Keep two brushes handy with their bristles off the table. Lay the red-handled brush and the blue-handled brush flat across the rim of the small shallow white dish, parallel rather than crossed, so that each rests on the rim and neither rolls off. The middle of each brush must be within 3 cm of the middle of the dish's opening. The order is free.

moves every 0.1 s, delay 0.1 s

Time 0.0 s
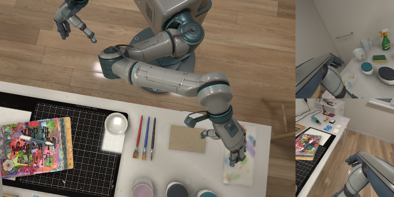C582 R446665322520588457409533525093t515490622i521603619m504605623r487605619l472601598e452627421 L554667233494592462431524568093t515510622i521397619m504395623r487394619l472398598e475672302

hold
Rm500499500
Ri498500500m500485501r500493502l500498501
Ri496500500m500461494r500464501l501481507
Ri495500500m501443477r501442485l504457503
Rm502450466r503441464l509440481
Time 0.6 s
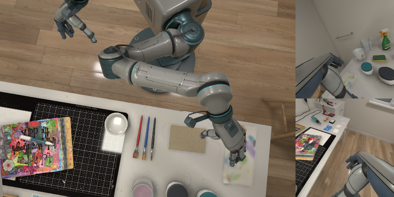C582 R446665322520588457409533525079t515490622i517603619m504565617r487568620l473580605e452627421 L554667233494592462431524568093t515510622i521397619m504395623r487394619l472398598e475672302

Rm502472471r504464462l509453467
Rm501490485r503485473
Rm501497494l502495489
Rt500501500i500499500r500499494l502499494
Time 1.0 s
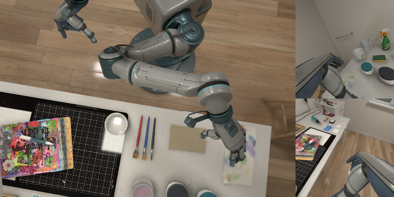C582 R446665322520588457409533525065t515490622i516603619m506537588r491532581l481533574e452627421 L554667233494592462431524568093t515510622i521397619m504395623r487394619l472398598e475672302

R500500496498502499500t500512500i499489503 L506498502499499502500
R501501490495506496500t500512500i499490503 L515494505497497504500
R504502482490511493500t500511500 L526491508496494508500
R508504475485517489500t500512500i500490502 L535489512494492511500
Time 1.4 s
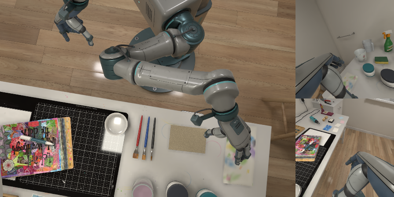C582 R446665317521583448414541531048t515502622i515593621m507536587r491532578l482533570e450628419 L560665234490590458426521564093t515510622i521397619m504395623r487394619l472398598e478667300

R511507469482521485500t500511500i500489502 L540489515493492512500
R513509465481523483500t500509500i500488501 L541491517493492512500
R513511465482524481500t500506500i500487501 L540494519493491512500
R514513465482524479500t500504500i500489500 L540496521493491512500
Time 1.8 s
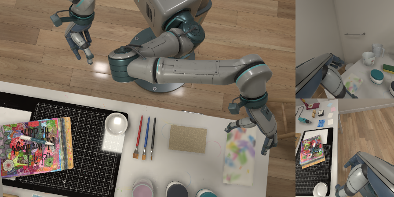C582 R451668301516560422441569541029t515514622i515579623m507536587r491532578l482533570e445633411 L578660241479582447416512552093t515510622i521397619m504395623r487394619l472398598e488654295

R515514466483524478500t500504500i500492500 L539498521493491512500
R517515466485524476500t500506500i500490500 L539500523493491512500
R518516467486522475500t500508500 L536503523493491511500
R519518468487522475500t500508500 L533505522493492510500
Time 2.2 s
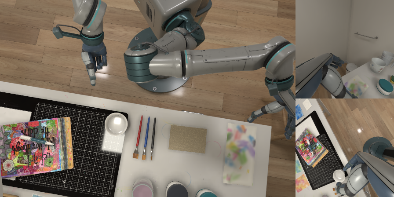C582 R458673285502537407484592536016t515520622i515566623m507536587r491532578l482533570e441639401 L594660251473572436408501540093t515510622i521397619m504395623r487394619l472398598e501642292

R520519469489522473500t500511500i500498500e498514477 L526505519495494509500
R522519470490521472500t500506498i501492498m500500499r500499499l501500500e499514477 L518505514497495506500
R522520471491520471500t502520492i504477493m500499497r500499496l501499497e498516477 L510503507498497503500
R522521472492519470500t501507498i501494499m500500499r500499499l501500500 L503501502
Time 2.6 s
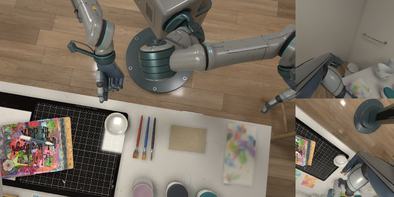C582 R466681271483525405533592518000t516533620i517555620m507536586r491531577l482532569e441645390 L603662257471565430406493533093t515510622i521397619m504395623r487394619l472398598e509637292

R524522474494518469500t502519493i503485495m500499497r500499497l501499498
R525522475495517469500t499493503i498514503m500501502r500500502l500500502
R525522475496516468500t499491504i498513503
R525523476497515467500
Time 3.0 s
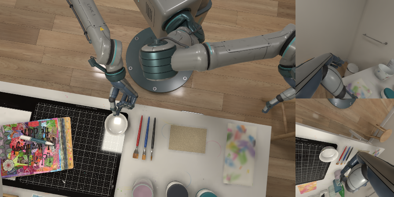C582 R476691260471529409574567497000t516535621i518560622m507536586r491531578l481532570e441654380 L603662257471565430406493533093t515510622i521397619m504395623r487394619l472398598e509637292

R525525478499513466500i498504500l501501501
R523526479500512467500i499501500
R521527480500510469500
R520529481501508473500e505528483
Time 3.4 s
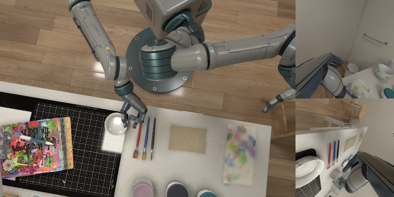C582 R486703250472543414595523480005t515531622i516564622m507536587r491531578l482532570e442667372 L603662257471565430406493533093t515510622i521397619m504395623r487394619l472398598e509637292

R516529483501505479500e507524485
R510525486500503486500e505524488
R506521490500502492500
R503514494
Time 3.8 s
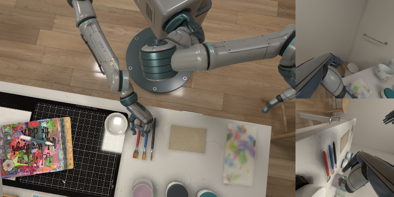C582 R492714244478550416597500474005t515531622i516564623m507536587r491531579l482532570e444677366 L603662257471565430406493533093t515510622i521397619m504395623r487394619l472398598e509637292

R502509497
R501505499
hold
hold
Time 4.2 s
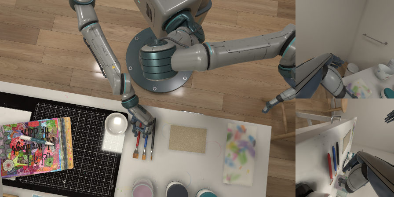C582 R492717243478550416597500474005t515531622i516564623m507536587r491531579l482532570e445678365 L603662257471565430406493533093t515510622i521397619m504395623r487394619l472398598e509637292

R499501499
R495507494
R493513489
R495516490
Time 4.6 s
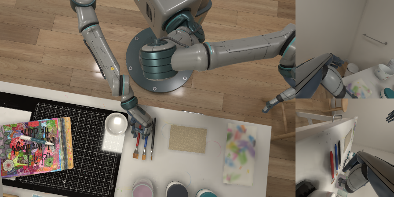C582 R490721240478550416597500474005t515531622i516564623m507536587r491531579l482532570e446683364 L603662257471565430406493533093t515510622i521397619m504395623r487394619l472398598e509637292

R498515495
R500512499500499500500
R500509500
R500508500
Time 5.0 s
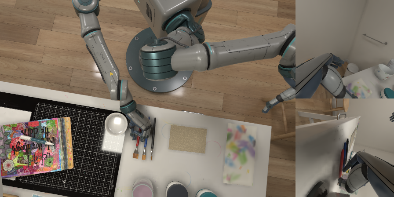C582 R490726239479550416597500475005t515531622i516564623m507536587r491531579l482532570e446688363 L603662257471565430406493533093t515510622i521397619m504395623r487394619l472398598e509637292

R500507500
hold
R500503500t502504499r500500499
Rt503509497i501495499m500499497r500499497l501500498
Rt503513496i502490498m500498496r500499496l501499496
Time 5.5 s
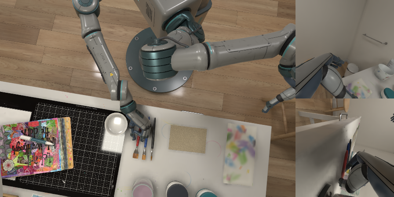C582 R490727240478550416597500475004t513532622i515564622m507536587r491531578l482532570e446689363 L603662257471565430406493533093t515510622i521397619m504395623r487394619l472398598e509637292

Rt503512496m500498496r500499496l502499496
Rt502507498i501492498m500498496r500499496l502499496
R499502500m500498496r500499496l502500496
Rm500498496r500499496l501499496
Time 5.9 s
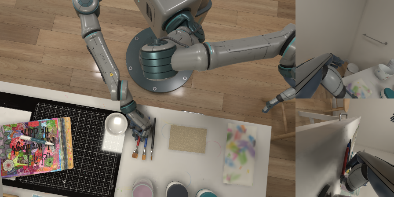C582 R490727239479549416597500475000t515540620i516562622m507534582r491530574l483531565e446689363 L603662257471565430406493533093t515510622i521397619m504395623r487394619l472398598e509637292

Rm500499496r500499496l501499496
Rm500499496r500499496l500499496
R499501500m500499496r500499496
Rm500499496r500499496
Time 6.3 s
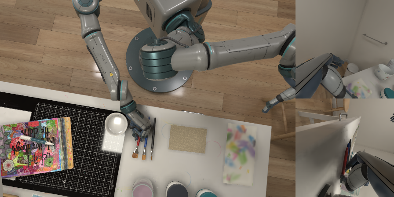C582 R490727239479550416597500475000t515540620i516562622m507533577r492528569l484530559e446689363 L603662257471565430406493533093t515510622i521397619m504395623r487394619l472398598e509637292

R499501500m500499496r500500496l500501499
Rm500499496
hold
Rm500500497r500500497l501500500
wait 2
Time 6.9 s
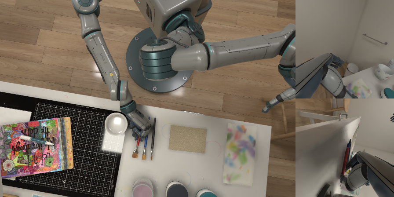C582 R490727239479550416597500475000t515540620i516561622m507532571r492528565l483531557e446689363 L603662257471565430406493533093t515510622i521397619m504395623r487394619l472398598e509637292

hold
R499500500
hold
Rt501503499i501495499r500501498
Rt500499500i500499500m500501500
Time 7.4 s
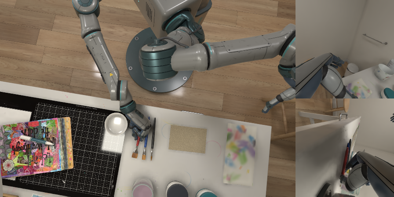C582 R490727240479550416597500475000t515540620i516561622m507532571r492528565l483531557e446689363 L603662257471565430406493533093t515510622i521397619m504395623r487394619l472398598e509637292

Rt500498501m500501502r500501499l500500503
Ri500499500m500501504r499501501l500500504
R500499500t500501500m500500504r499501502l500500504
R500498500t500504499i500497499m500500503l501500504
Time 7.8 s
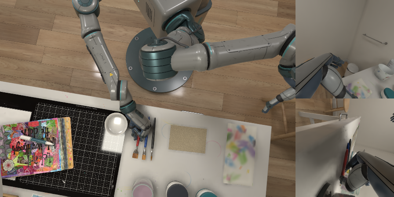C582 R489727240478550416597500475000t515537621i516562622m507533574r492529567l483531559e446689363 L603662257471565430406493533093t515510622i521397619m504395623r487394619l472398598e509637292

R500495500t501504499i501496499m500500502
R500491500
R500487500t501503500r500500499
R500484500
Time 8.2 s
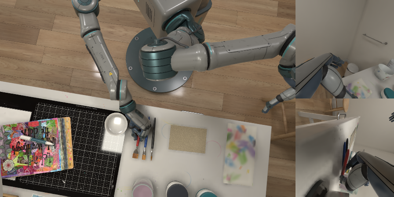C582 R490723240479550416597500475000t515538621i516561622m507533576r492530569l483530561e446687363 L603662257471565430406493533093t515510622i521397619m504395623r487394619l472398598e509637292

R500482500r500500499
R500482500t500504499l500501502
R500489500
hold
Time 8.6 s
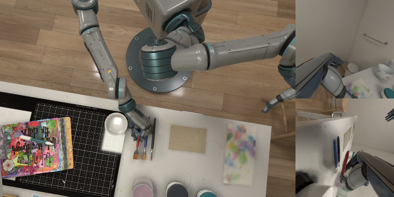C582 R490716240478550416597500475000t515539621i516561622m507533576r492530569l483531562e446683363 L603662257471565430406493533093t515510622i521397619m504395623r487394619l472398598e509637292

hold
R500500500
R498498502
R490490509
R480484517500499500500
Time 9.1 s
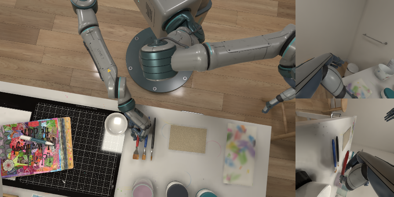C582 R488714241478550416597500475000t515539621i516561622m507533576r492530569l483531562e444682365 L603662257471565430406493533093t515510622i521397619m504395623r487394619l472398598e509637292

R473487523500498500500
R470493526500498500500
R472498524500498500500t500505498i500495499r500500498l501500500
R475500521500498500500t501507498i501494499m500500498r500500496l501500499
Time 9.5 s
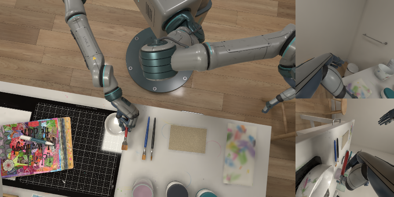C582 R476710252481549415597500478000t515539621i516561622m507533576r492530569l483531562e432683376 L603662257471565430406493533093t515510622i521397619m504395623r487394619l472398598e509637292

R479504518t501508497i501492498m500500496l501500497
R484508514501499500500t501506498i501493499r500500496
R491511507t500504498i500495499m500500497r500500496
R498512501t500503499i500497500m500500501r500500499l501500501
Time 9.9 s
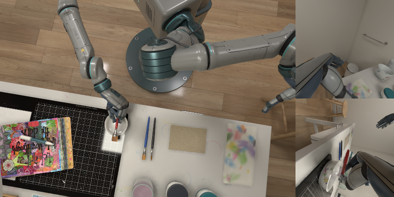C582 R469713258482550415598500479000t515539621i516561622m507533572r492529565l483531558e427686383 L603662257471565430406493533093t515510622i521397619m504395623r487394619l472398598e509637292

R500510499m500500503r499500501l501500503
R500507500
Rt501506498i501496499m500500503r499500501l501500503
hold
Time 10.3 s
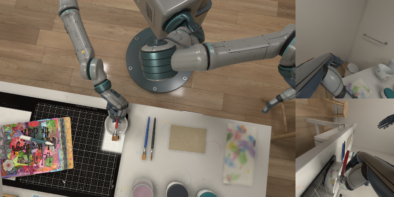C582 R469716258482550415598500479000t515539621i516561622m507533575r492529568l483531560e427688383 L603662257471565430406493533093t515510622i521397619m504395623r487394619l472398598e509637292

hold
hold
Rt500504499i500496499r500500499
Rt500501500i500499500r500500499l500500501
Rt500499500i500501500r500500499l500500499
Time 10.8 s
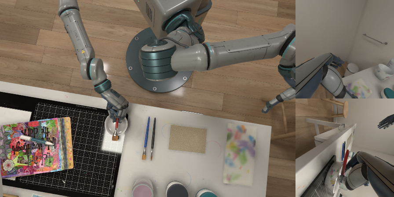C582 R469716258482550415598500479000t515539621i516562622m507533576r492529568l483531561e427688383 L603662257471565430406493533093t515510622i521397619m504395623r487394619l472398598e509637292

Rt500497500i500503500r499500500l501500500
Rt500497500i500503500r499500500l501500500
Rt500495500m500500501r500500501l500500502
Rt500492500m500501504r500501503l500500504
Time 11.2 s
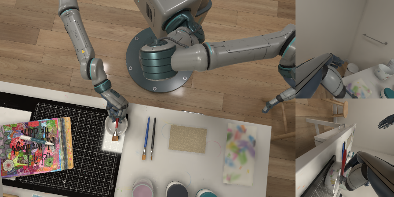C582 R469716258482550415598500479000t515536622i516565622m507533576r491529569l482530561e427688383 L603662257471565430406493533093t515510622i521397619m504395623r487394619l472398598e509637292

Ri499500500m500502507r500502505l501500505
Ri499501500m499502507r500502505l501500505
Rr500501503l501500504
Ri500501501m500501503r500500502l500501502
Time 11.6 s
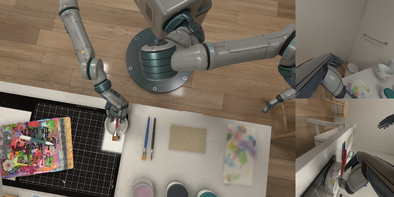C582 R469716258482550415598500479006t515529621i515566622m506535584r492531574l482530566e427688383 L603662257471565430406493533093t515510622i521397619m504395623r487394619l472398598e509637292

R500498500t500502501m500501503r500500503l500502504
R502489499i500499500m500501502
R507481496500499500500t500504499i500497499e504487496
R518486490t502517494i502483496m500499497r500499497l500500499
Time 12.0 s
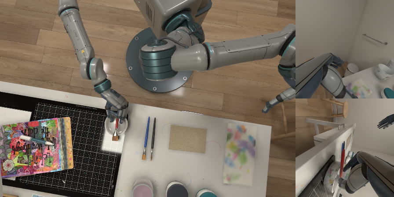C582 R470713258482550415598500479005t515531622i515566623m506536587r492531578l482532570e428685382 L603662257471565430406493533093t515510622i521397619m504395623r487394619l472398598e509637292

R529494484500498500500t501506498i501497500m500500499r500500499l500501500
R535499481500498500500t502517493i502485496m500499497r500499497l501500498
R537501480500498500500t504525486i506472486m500498496r500499496l501499496
R537504480499497500500t499489504i499509502m500501502r500500501l500500502
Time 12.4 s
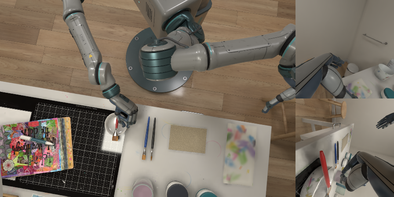C582 R482710250485550415598500482000t516544618i517554620m506536584r492531576l482532568e437683371 L603662257471565430406493533093t515510622i521397619m504395623r487394619l472398598e509637292

R536507480499497500500i498511502l500501502
R528510484t498487503i498511502
R520512489500499500500t499494501l500501502
R510509495i500501500
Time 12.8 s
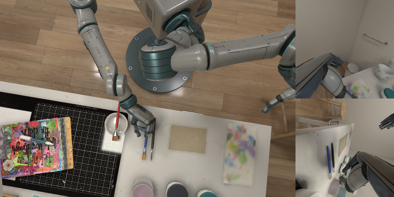C582 R496714242487550414599500486003t515532622i516564622m506536586r492531578l482532569e446686363 L603662257471565430406493533093t515510622i521397619m504395623r487394619l472398598e509637292

R503504499
R499501500
hold
hold
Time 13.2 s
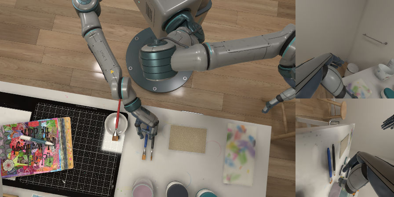C582 R498716241488550414599500486005t515531622i516564622m506537587r492531578l482532570e447687362 L603662257471565430406493533093t515510622i521397619m504395623r487394619l472398598e509637292

hold
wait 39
R500509495500503500500
R500519491500505500500
R500520492500504500500
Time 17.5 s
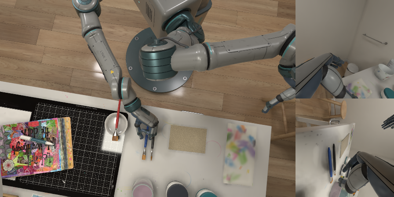C582 R498720239485550415598500482005t515531622i516564622m506537587r492531578l482532570e449688361 L603662257471565430406493533093t515510622i521397619m504395623r487394619l472398598e509637292

R500516496
R499512499
R500510500
R500508499
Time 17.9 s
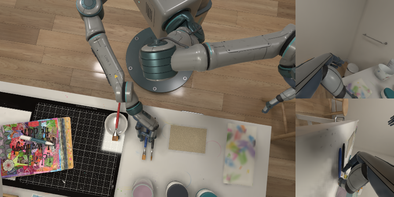C582 R497725238483550415598500481005t515531622i516564622m506537587r492531578l482532570e450691361 L603662257471565430406493533093t515510622i521397619m504395623r487394619l472398598e509637292

R500507499
R500504500
Rt502501500i500505501
Rt502506499i500501500m500499499r500500499l501500499
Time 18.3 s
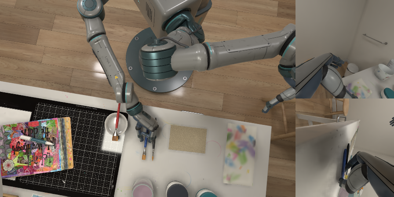C582 R497727238483550415598500481004t514531622i515564622m506537587r492531578l482532570e450692360 L603662257471565430406493533093t515510622i521397619m504395623r487394619l472398598e509637292

Rt503511497i501495499m500498496r500499496l501499496
Rt503512496i502491498l502499496
Rm500498496r500499496l502499496
Rm500498496r500499496l501499496
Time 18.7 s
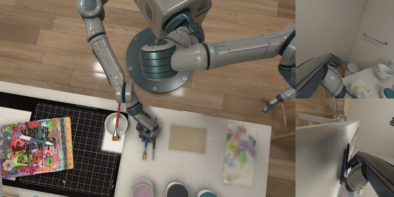C582 R498727238483550415598500481000t515540619i516563622m506535583r492530575l483531566e450692360 L603662257471565430406493533093t515510622i521397619m504395623r487394619l472398598e509637292

Rm500498496r500499496l501499496
Rm500499496r500499496l501499496
Rm500499496r500499496l501500496
Ri501493499m500499496r500499496
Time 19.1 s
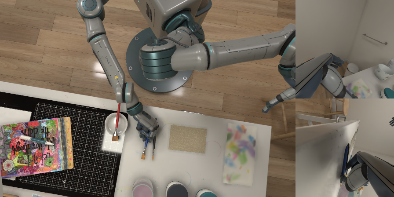C582 R498727238483550415598500481000t515540619i516562622m506533579r492529571l484530561e450692360 L603662257471565430406493533093t515510622i521397619m504395623r487394619l472398598e509637292

R499502500t501503500m501499496r500499496l500500498
Rt501504499m501499496r500499496l500500498
R499501500t501507499i502490498m500499496r500500496
Rt501508498i502489497m500500497l500501499
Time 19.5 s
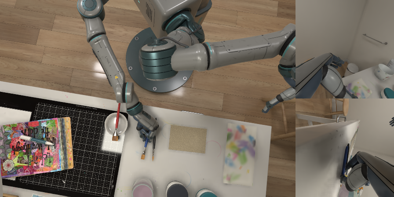C582 R498727238483550415598500481000t515540619i516562622m507532574r492528566l483530558e450692360 L603662257471565430406493533093t515510622i521397619m504395623r487394619l472398598e509637292

Rt501509498m500500497
Ri501489497m500501498r499501498
hold
hold
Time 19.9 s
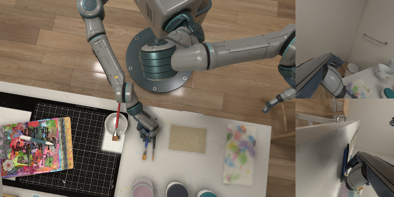C582 R498727238483550415598500481000t514541621i516561622m507532570r492529565l483531556e450692360 L603662257471565430406493533093t515510622i521397619m504395623r487394619l472398598e509637292

R499499500
R499497500
R500494500t502508497i502491498r500500498
R501490500t501504499i501495499l501500501
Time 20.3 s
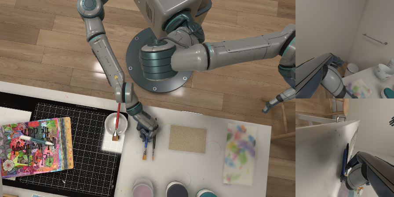C582 R497726238483550415598500481000t515540621i516561622m507533570r492529564l483531556e450691361 L603662257471565430406493533093t515510622i521397619m504395623r487394619l472398598e509637292

R500485500t501503499i501496499m500500503r500501500l501500503
R500480500i500496499m500500504r500501502l501500504
R500476500m500500504l500500505
R500477500m500501503r500500501
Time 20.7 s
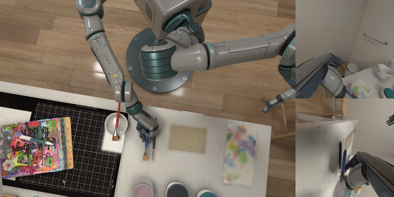C582 R497719238483550415598500481000t515540621i516562622m507533573r492530567l483531558e450686361 L603662257471565430406493533093t515510622i521397619m504395623r487394619l472398598e509637292

R500486500
R500496500
hold
hold
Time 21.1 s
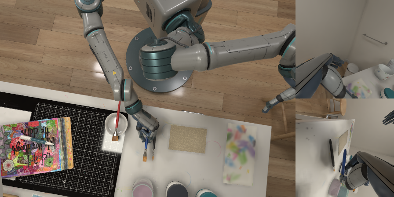C582 R497714238483550415598500481000t515540621i516562622m507534575r492529568l483531561e450685361 L603662257471565430406493533093t515510622i521397619m504395623r487394619l472398598e509637292

R484495508500499500500
R469491515e475496518
R460491519t500505498m500500501r499500500l501500502
R460495519500499500500t500507498i501494499m500499500r499500499l501500501
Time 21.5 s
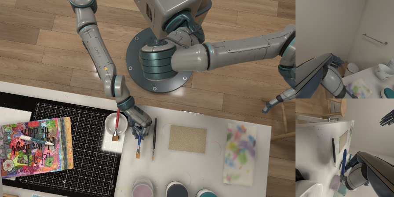C582 R486711244484550415598500481000t515540621i516562622m507534576r492529568l483531561e441684367 L603662257471565430406493533093t515510622i521397619m504395623r487394619l472398598e509637292

R462498518500498500500t500508497i501493498m500499498r500500497l501500499
R463500517i501491498m500499497r500500496l501500498
R466500516t501509496i502490498m500500496r500500496l501500498
R470500514500499500500t501508497i501492498m500500496r500500496l501500498
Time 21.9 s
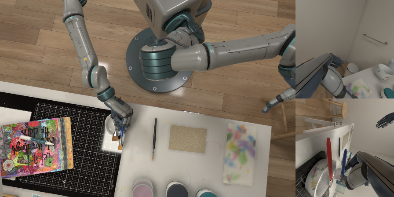C582 R470710252485550414599500483000t515541621i516562622m507533573r492529566l483531559e431688377 L603662257471565430406493533093t515510622i521397619m504395623r487394619l472398598e509637292

R475503512t501507497i501493498
R480507509t500504498i500497499m500500501r500500499l501500501
R488511505m500500503r499500501l501500503
R495513502m500500504r499500502l501500504
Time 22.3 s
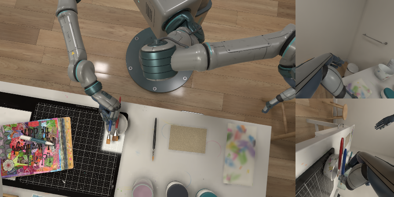C582 R462713256486550414599500484000t515540621i516562622m507533572r492529565l483531558e428692382 L603662257471565430406493533093t515510622i521397619m504395623r487394619l472398598e509637292

R499510500m500500503r499500502
R500506499
hold
hold
